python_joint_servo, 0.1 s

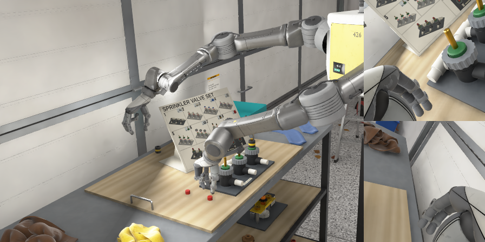R joints 66 60 -82 67 75 -35 31, 813 -460 194, 0 1 -100, 100 1 0, 46, tips 14 20 134, 26 82 135, 7 82 136, -11 44 71. L joints 70 20 -85 67 100 -37 -36, 670 -70 62, 0 0 -100, -9 100 0, 33, tips 15 -26 134, 25 -75 135, 7 -76 136, -11 -43 71. Torso joints 841. Base. Camera 1190 1162 741, -32 -90 -30, -93 35 -7
right.servo_j([1.156, 1.041, -1.430, 1.161, 1.306, -0.612, 0.541])
right.gripper.move(0.046)
right.move_thumb(0.014, 0.020, 0.134)
right.move_index(0.026, 0.082, 0.135)
right.move_middle(0.007, 0.082, 0.136)
right.move_ring(-0.011, 0.044, 0.071)
left.servo_j([1.213, 0.352, -1.491, 1.171, 1.737, -0.644, -0.629])
left.gripper.move(0.033)
left.move_thumb(0.015, -0.026, 0.134)
left.move_index(0.025, -0.075, 0.135)
left.move_middle(0.007, -0.076, 0.136)
left.move_ring(-0.011, -0.043, 0.071)
torso.move(0.841)
base.move(0.000, 0.000, 0.000)

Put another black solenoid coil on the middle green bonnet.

right.servo_j([1.136, 1.043, -1.414, 1.104, 1.356, -0.596, 0.459])
right.move_ring(-0.011, 0.044, 0.072)
left.servo_j([1.213, 0.353, -1.491, 1.172, 1.737, -0.643, -0.628])
left.move_index(0.025, -0.076, 0.135)
left.move_middle(0.007, -0.076, 0.135)
left.move_ring(-0.011, -0.043, 0.072)
